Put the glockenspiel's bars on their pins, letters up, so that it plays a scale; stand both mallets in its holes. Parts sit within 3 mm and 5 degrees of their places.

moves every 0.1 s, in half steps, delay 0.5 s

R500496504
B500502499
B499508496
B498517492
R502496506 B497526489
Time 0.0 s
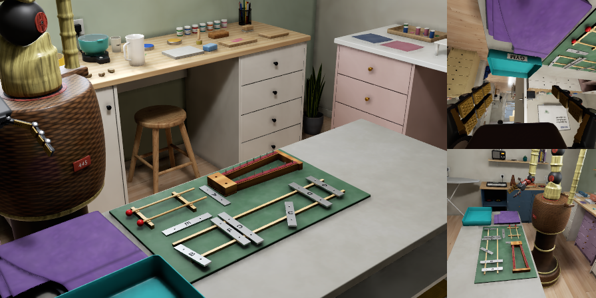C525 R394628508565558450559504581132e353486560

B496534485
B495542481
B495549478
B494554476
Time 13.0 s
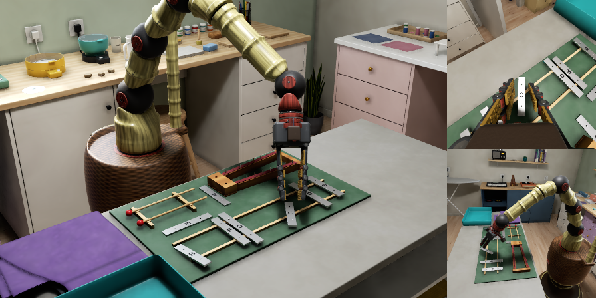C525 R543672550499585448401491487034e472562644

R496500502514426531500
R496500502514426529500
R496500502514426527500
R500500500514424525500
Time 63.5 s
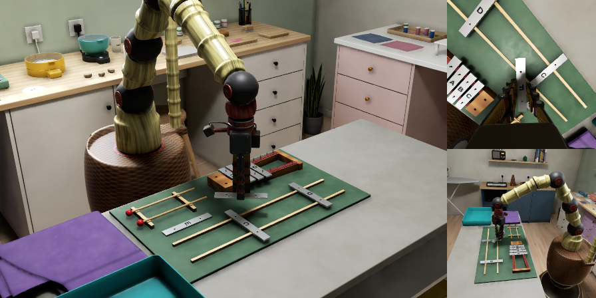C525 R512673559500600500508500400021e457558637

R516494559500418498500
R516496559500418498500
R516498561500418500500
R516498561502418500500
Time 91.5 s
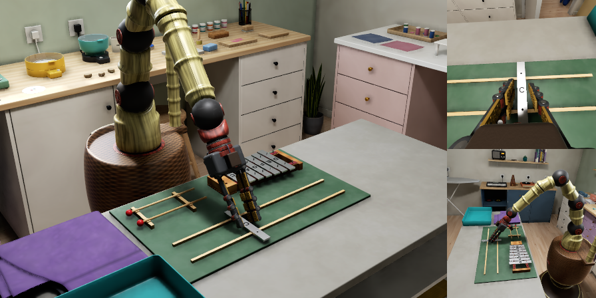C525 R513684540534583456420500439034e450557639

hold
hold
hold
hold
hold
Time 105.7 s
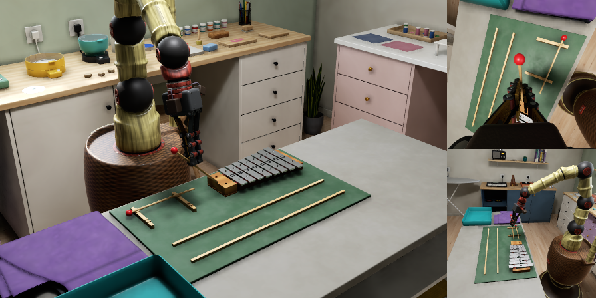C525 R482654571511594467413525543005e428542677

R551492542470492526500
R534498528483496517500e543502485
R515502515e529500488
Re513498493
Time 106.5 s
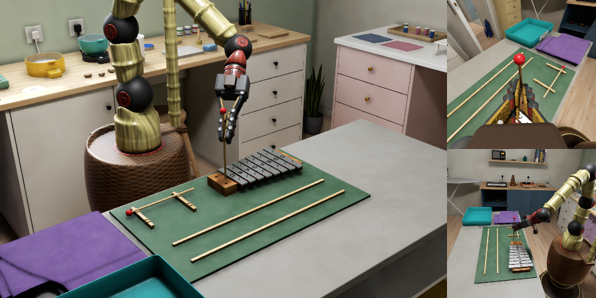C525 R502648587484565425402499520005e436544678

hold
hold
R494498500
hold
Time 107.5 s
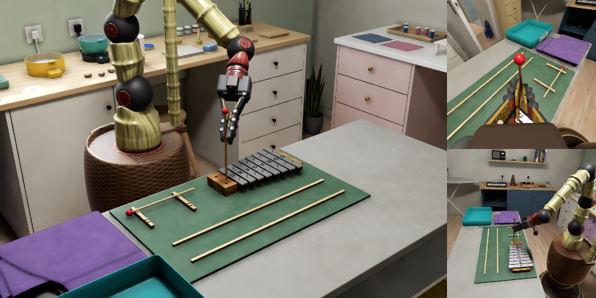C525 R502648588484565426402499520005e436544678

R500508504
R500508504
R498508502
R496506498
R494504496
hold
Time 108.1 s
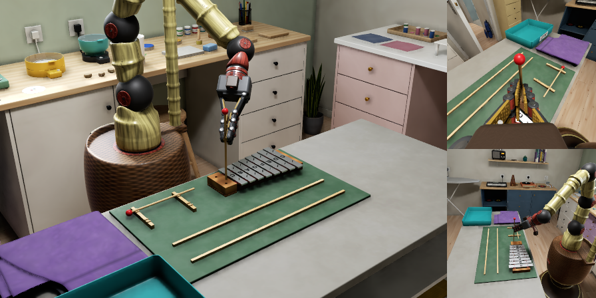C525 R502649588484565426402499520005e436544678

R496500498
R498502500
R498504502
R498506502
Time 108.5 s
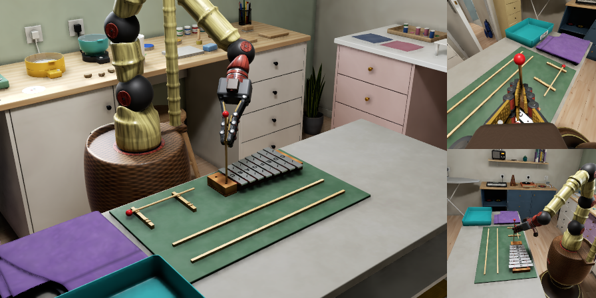C525 R502651588484565426402499520005e438544677

R496508502
R496508500
R498508500
R498508500
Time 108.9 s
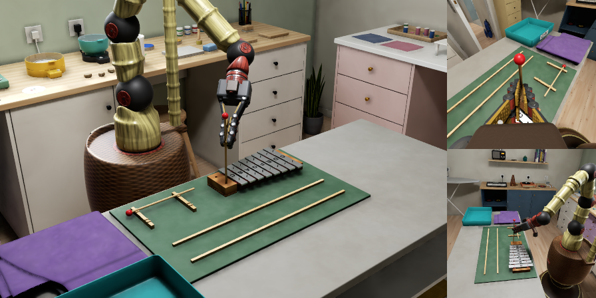C525 R502652587484565426402499520005e438544677

R498508500
R498508502
R498508502
R498508502
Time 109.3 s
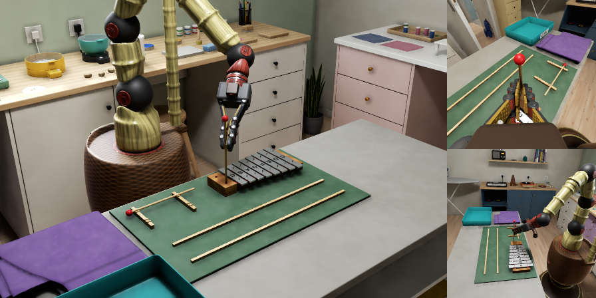C525 R502654587484565426402499520005e439545677

R496504500500500500500
R496500500
hold
hold
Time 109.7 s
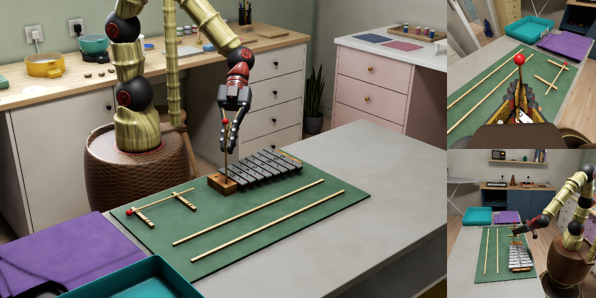C525 R502656587484565426402499520005e441545676

R498498500500500500516
hold
hold
hold
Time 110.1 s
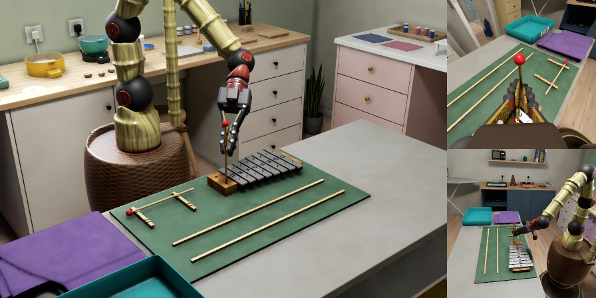C525 R502658587484565426402499520005e441545676

hold
hold
hold
hold
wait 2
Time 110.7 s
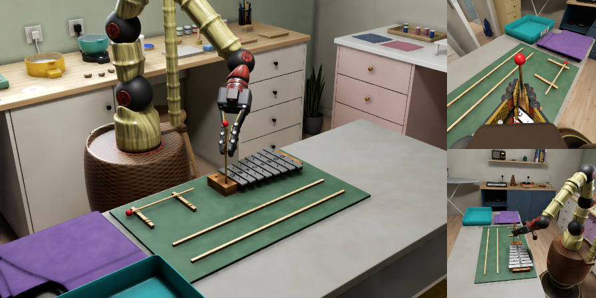C525 R502658587484565426402499520017e441546675

hold
hold
hold
hold
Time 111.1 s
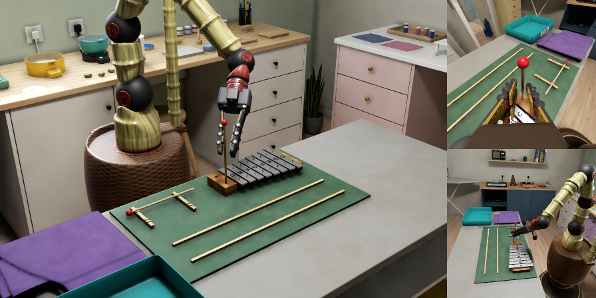C525 R502658587484565426402499520022e441546676

hold
hold
R499496508
R501496518
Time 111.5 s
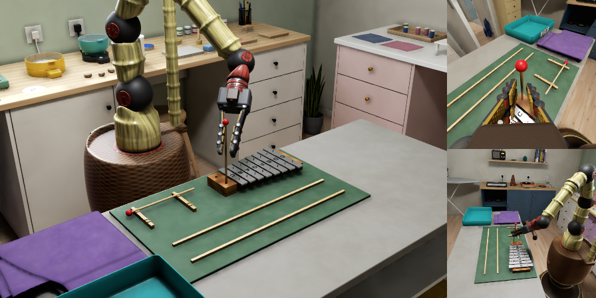C525 R502658587484565426402499520022e441546676

R504498534
R499500544502500498500
R471506536513504487500
R441512518528508472500
R420514492539512463500
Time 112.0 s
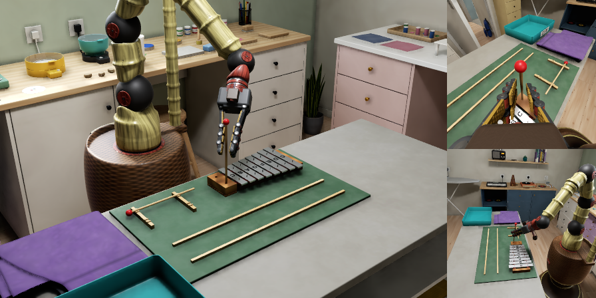C525 R502658588484565426402499520022e441545676

R421512476545514459500
R434510467545514463500
R446508466540514467500
R450510466540514469500
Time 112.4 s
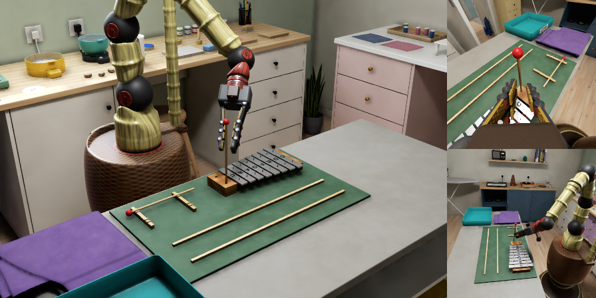C525 R500659595486569429402503522022e433544680

R450510464540516469500
R450510462542516471500
R449514462548518471500
R447516456554518470500
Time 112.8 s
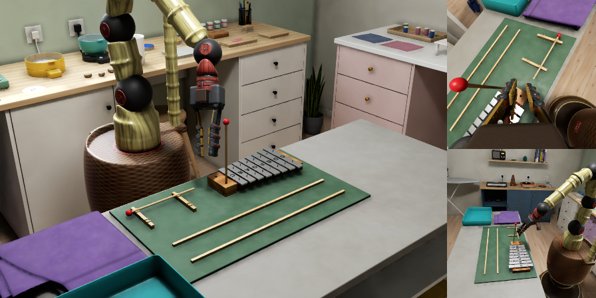C525 R485662591502589454408520534022e424542684

R441520452556520468500
R438524448558520470500
R434528447560520472500
R434532447560518476500
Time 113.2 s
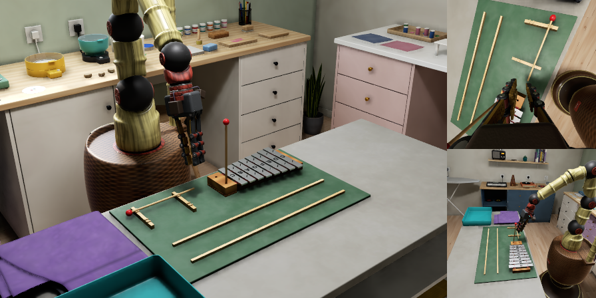C525 R476665584518596480418526551022e427541675

R437534454551514482500
R448534464539508489500
R467528480522504496500
R486518493
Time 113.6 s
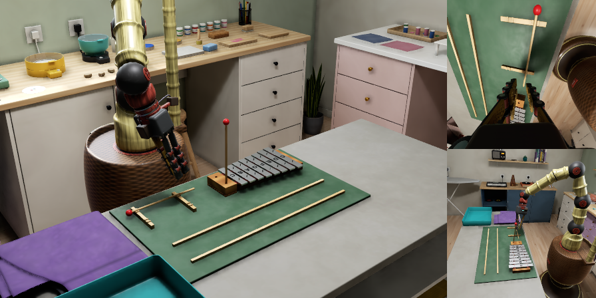C525 R464669573539591514432518571022e427548645

hold
R502500504
R502498502500500500500
hold
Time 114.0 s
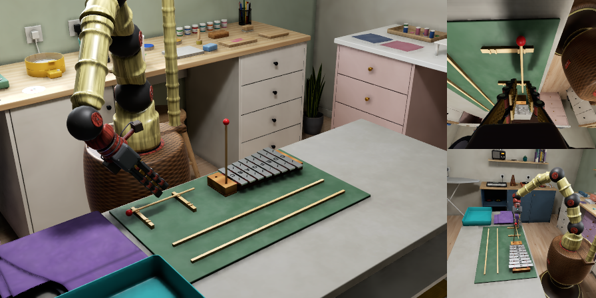C525 R452676564551577538439501579022e420561621

hold
hold
hold
R502498504
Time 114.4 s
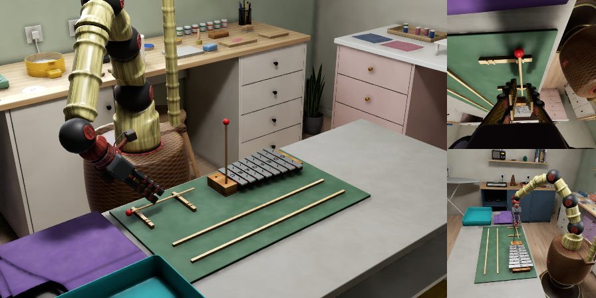C525 R452677563551576539440500580022e420562620

R504498506
hold
hold
hold
R502504504
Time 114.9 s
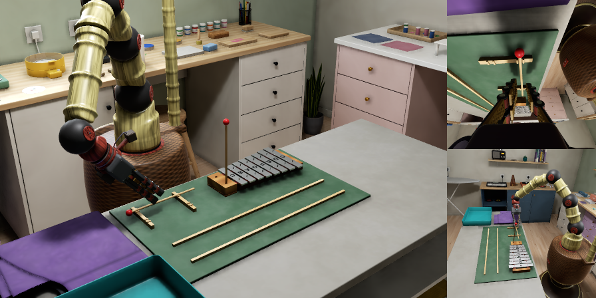C525 R452678563552576539440500580022e420562620

R504514504
R506522506
R504524504
R502516504
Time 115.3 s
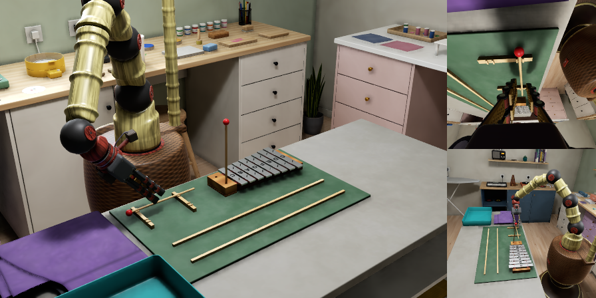C525 R452678563552576539440500580022e420562620

R502508502
hold
hold
R500496502500500500478
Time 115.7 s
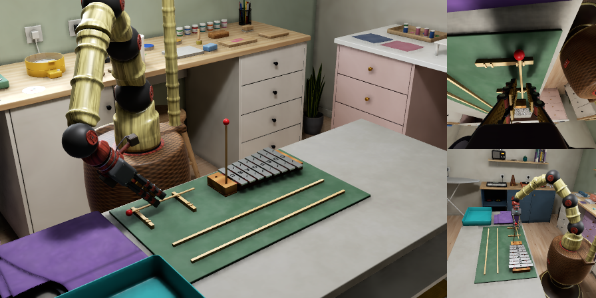C525 R453682564552576540440499580022e420563618

hold
hold
hold
hold
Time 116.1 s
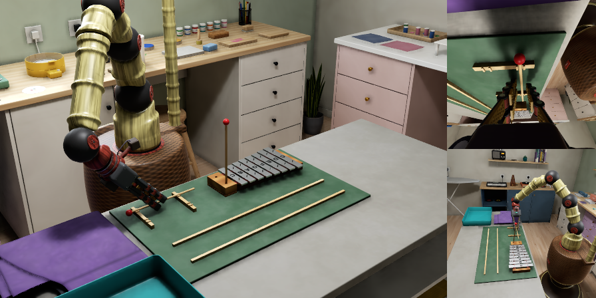C525 R453683564552576540440499580022e420564618

hold
hold
hold
hold
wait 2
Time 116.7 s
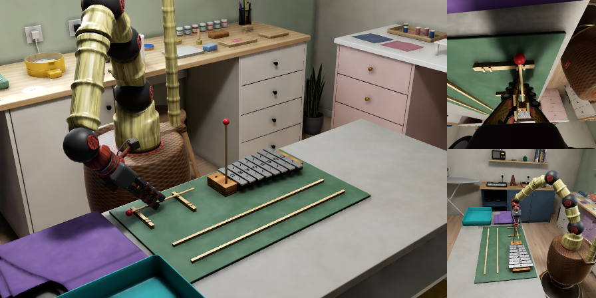C525 R453683564552576540440499580007e420564618

hold
hold
hold
R500484504
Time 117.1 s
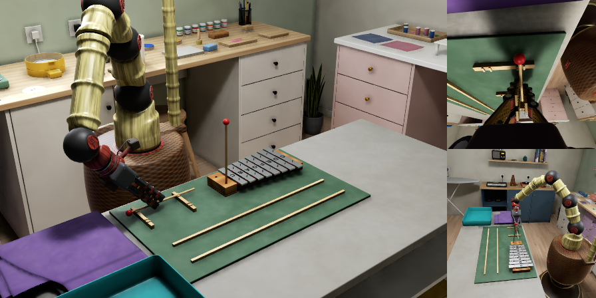C525 R453683564552576540440499580005e420564618

R504466506496500502500
R519440517477494506500
R536422531459490513500
R547416541446484520500
R549422544440482524500
R547434539440480528500
R544442537442482528500
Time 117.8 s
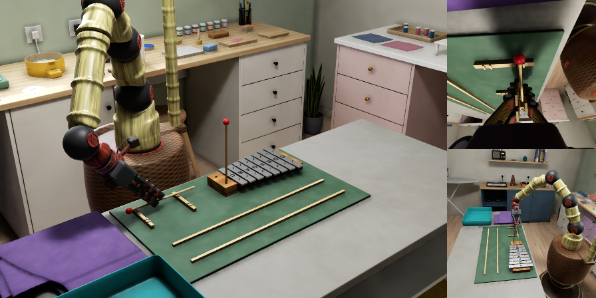C525 R453680564551577538440501580005e421560624

R543448539444480530500
R543452539444480532500
R545458541447480534500
R547462539452482533500
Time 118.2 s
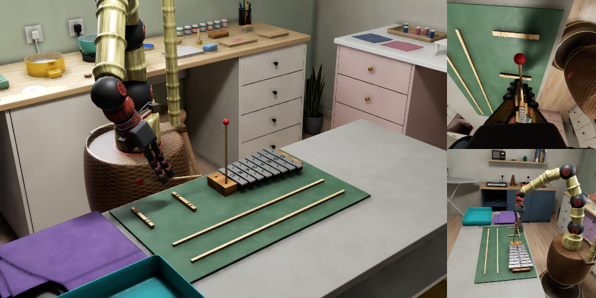C525 R461666571538591515431517570005e426547649

R547468539454482533500
R547474539455482535500
R551478544457484535500
R557482544459486537500
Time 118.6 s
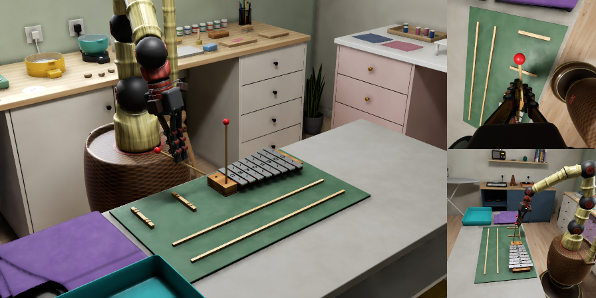C525 R471655579515596476416526548005e424541684

R559486544462488533500
R553492540470492528500
R540496531481496519500
R521500517491498509500
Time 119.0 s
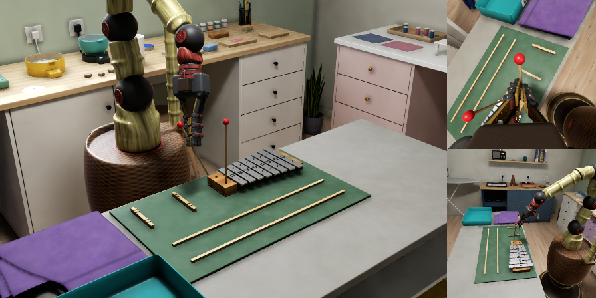C525 R481650588498585447406516530005e418542690

R505500508
R498500502
hold
R498498500
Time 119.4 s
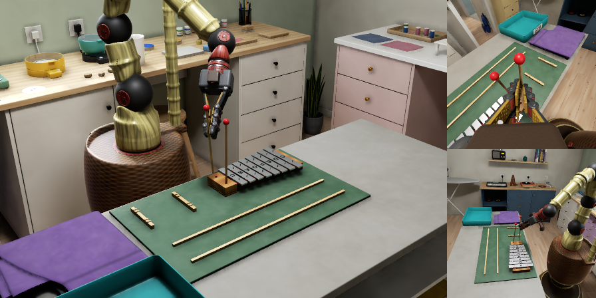C525 R492648595487569429402503521005e423543685

hold
R498496500498500500500
hold
R496500500
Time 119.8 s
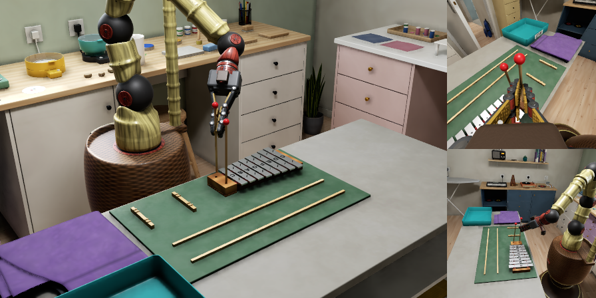C525 R495648598485565426402499520005e427543683

R496504502
R496508502
R496510502
R496508500502500500500
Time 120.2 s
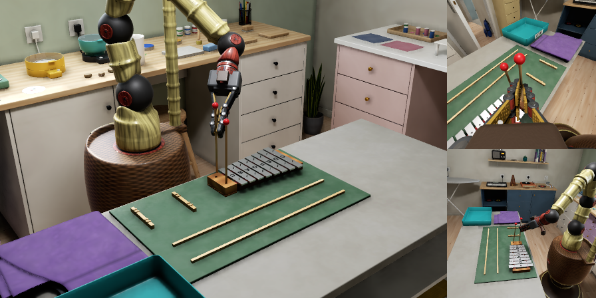C525 R495648598485565425402499520005e427543683

R496506498
R496504496
R496502496
R496502498
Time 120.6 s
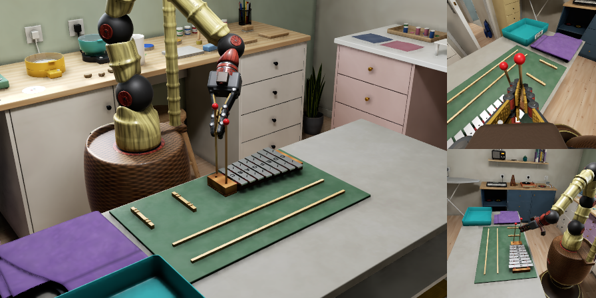C525 R495650598484565425402499520005e428543683

R498504500
R498498500
hold
hold
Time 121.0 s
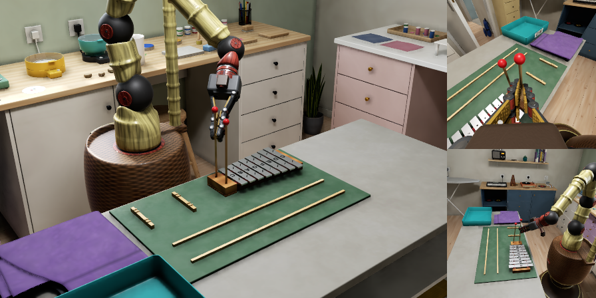C525 R495651597484565426402499520005e429543682

hold
hold
hold
R498492502
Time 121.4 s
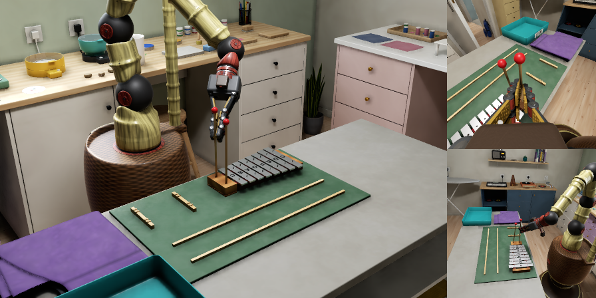C525 R495651597484565426402499520005e429543682

R498488502
R498482502
R498482500
R498486500
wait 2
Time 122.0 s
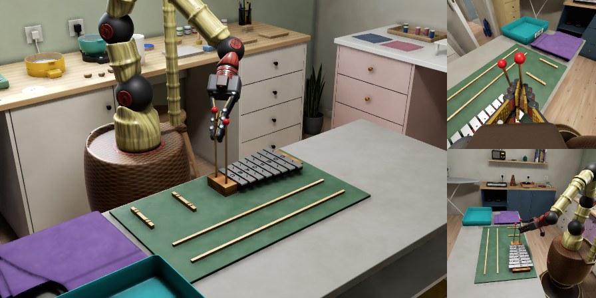C525 R495651597484565426402499520005e428543683

hold
hold
R496498500
R494498498
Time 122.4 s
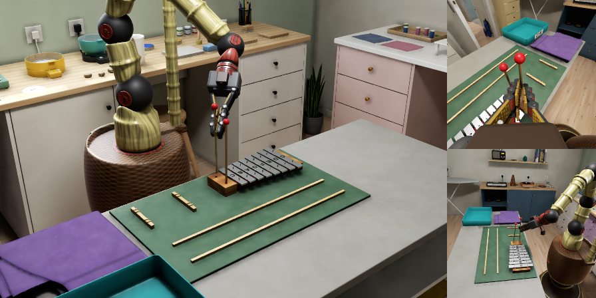C525 R495648597484565426402499520005e427543683

R492498497
hold
hold
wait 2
R500502502498500502500
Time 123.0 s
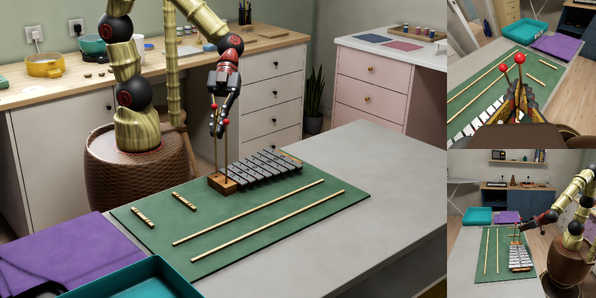C525 R494649597484565426402499520005e427543683

R500506506
R502508506
R500506506498500500500
R498506500
R496504498
R496502496
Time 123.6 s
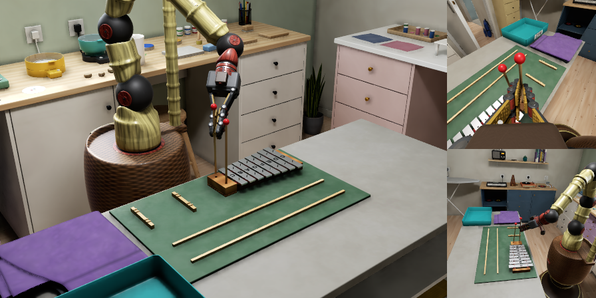C525 R494649597484565425402498520005e428543683

R496502496
R496502498
R498504502
R498504502
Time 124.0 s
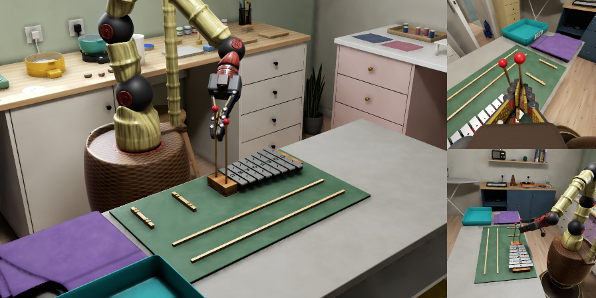C525 R495651598484564425402498520005e429543682

R498508502
R496508500
R496508500
R496506500
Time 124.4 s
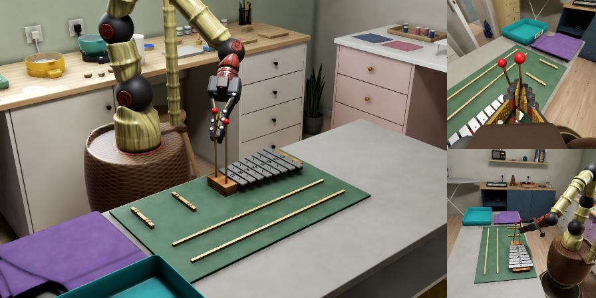C525 R495652597484564425402498520005e430544682

R498508502
R498508502
R498508500
R496508500
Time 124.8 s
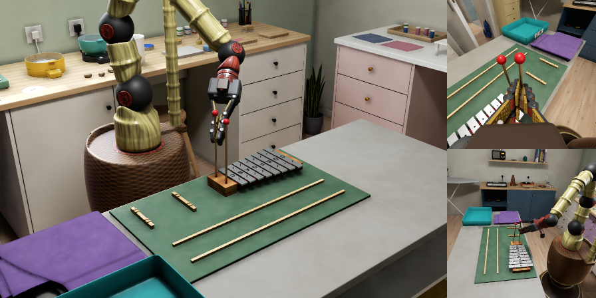C525 R495654597484564425402498520005e431544681

R496508500
hold
hold
R498496500
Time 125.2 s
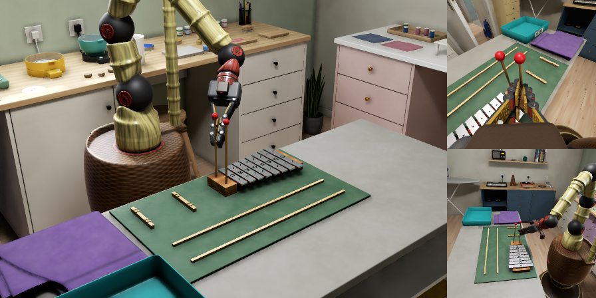C525 R495656597484564425402498520005e433544681

hold
hold
hold
hold
